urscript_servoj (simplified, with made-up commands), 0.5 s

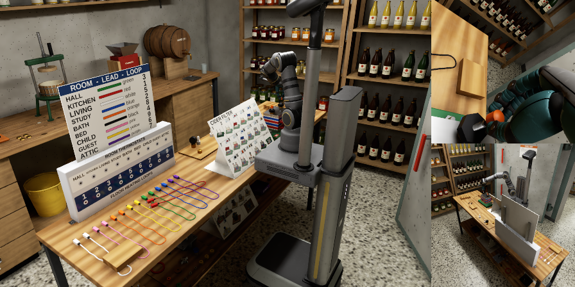R joints 26 17 -17 100 -39 61 95, 311 -365 206, -3 -2 -100, -50 -87 4, 7, tips 12 30 104, 20 49 105, 5 49 105. Torso joints 593. Base. Camera -506 1358 823, 55 -71 -44, -80 -60 -4
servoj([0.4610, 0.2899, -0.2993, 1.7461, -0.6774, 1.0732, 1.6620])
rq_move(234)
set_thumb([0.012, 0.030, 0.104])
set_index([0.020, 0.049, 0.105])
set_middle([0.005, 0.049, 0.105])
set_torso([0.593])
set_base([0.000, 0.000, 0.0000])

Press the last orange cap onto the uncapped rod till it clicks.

servoj([0.4565, 0.2894, -0.2980, 1.7474, -0.6790, 1.0752, 1.6679])
rq_move(255)
set_thumb([0.015, 0.042, 0.100])
set_index([0.018, 0.043, 0.103])
set_middle([0.005, 0.044, 0.103])
set_base([0.000, 0.000, -0.0004])
